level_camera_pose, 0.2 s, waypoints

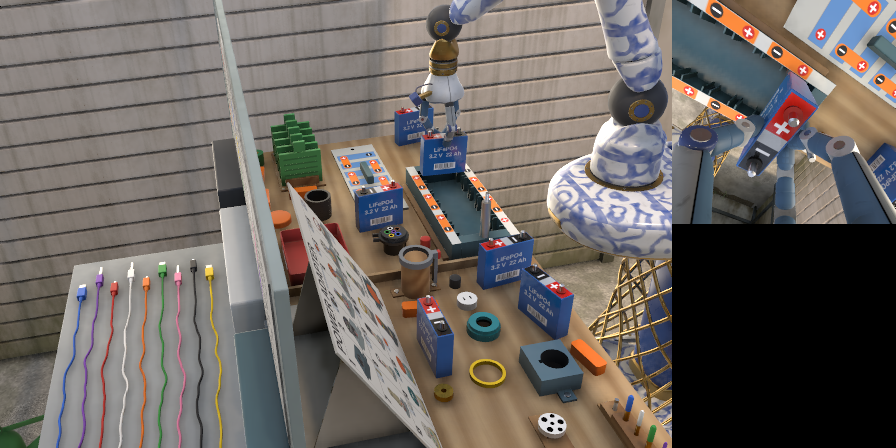R 200 699 1425, 1 100 -2, -24 2 97, 18, tips 0 -30 146, 3 8 143, -10 7 142. Base. Camera 838, -3 54 84, 100 5 0
R550675606501600498476502597018t500500500i500500500m500500500 B500500500

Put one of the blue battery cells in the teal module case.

R550675606501600498475502597003t500534481i496475489m501481494
